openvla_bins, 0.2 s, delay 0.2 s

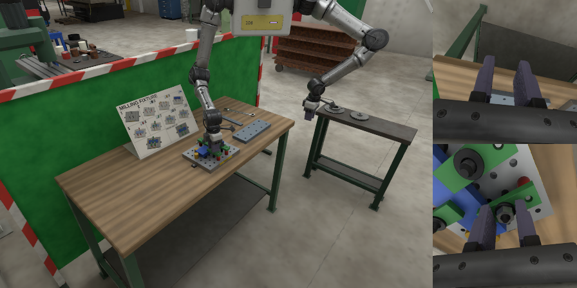R -14 18 1329, 1 82 57, 46 50 -73, 28. L 516 -151 1445, 1 82 57, -60 46 -66, 28. Base. Camera 1739, -1 -82 -57

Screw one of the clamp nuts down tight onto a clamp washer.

128 128 128 128 128 128 0 128 128 128 128 128 128 76 128 128 128
